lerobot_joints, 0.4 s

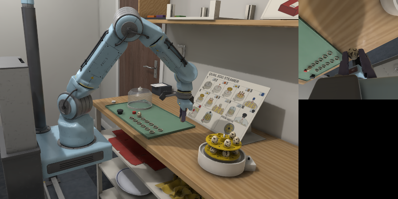R joints 59 32 42 110 -43 57 9, 469 -220 131, 0 0 -100, -44 -90 0, 24. Torso joints 524. Base. Camera -208 -975 514, 53 80 -30, 84 -54 4
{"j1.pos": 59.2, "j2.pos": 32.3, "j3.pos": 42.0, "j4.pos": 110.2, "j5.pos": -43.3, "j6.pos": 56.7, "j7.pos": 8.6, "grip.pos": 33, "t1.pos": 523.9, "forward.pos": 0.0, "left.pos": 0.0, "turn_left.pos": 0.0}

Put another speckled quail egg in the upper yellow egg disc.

{"j1.pos": 60.5, "j2.pos": 38.3, "j3.pos": 38.0, "j4.pos": 92.9, "j5.pos": -45.2, "j6.pos": 68.1, "j7.pos": -2.1, "grip.pos": 30, "t1.pos": 523.5, "forward.pos": 0.0, "left.pos": -0.2, "turn_left.pos": 0.0}
